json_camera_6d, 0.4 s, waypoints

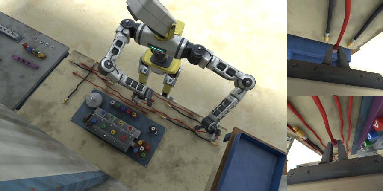R -71 7 1207, -47 9 88, -49 80 -34, 14. L 466 269 1099, 48 55 69, 44 -83 35, 14. Base. Camera 1176, 1 -38 -92
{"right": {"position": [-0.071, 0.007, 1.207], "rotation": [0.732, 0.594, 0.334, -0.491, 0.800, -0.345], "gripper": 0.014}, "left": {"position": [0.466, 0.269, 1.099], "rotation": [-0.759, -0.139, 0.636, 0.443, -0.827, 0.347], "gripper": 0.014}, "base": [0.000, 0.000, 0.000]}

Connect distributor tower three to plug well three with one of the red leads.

{"right": {"position": [-0.085, -0.008, 1.126], "rotation": [0.793, 0.604, -0.083, -0.595, 0.738, -0.317], "gripper": 0.000}, "left": {"position": [0.397, 0.228, 1.023], "rotation": [-0.943, -0.218, 0.253, 0.302, -0.879, 0.370], "gripper": 0.000}, "base": [0.000, 0.000, 0.000]}
